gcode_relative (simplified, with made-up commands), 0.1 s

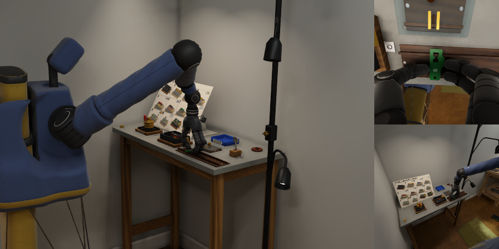R 674 -134 877, 1 1 -100, 18 -98 -1, 31, tips 0 -27 159, 15 26 160, -15 26 160. Base. Camera -473 -2390 1658, 43 87 -25, 90 -44 1

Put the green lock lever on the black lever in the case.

G91 G1 X0.0 Y0.0 Z0.0 A0.0 B0.0 C0.0 S13.6
M100 (index) 0.0 -3.8 0.0
M100 (middle) 0.0 -4.0 0.0
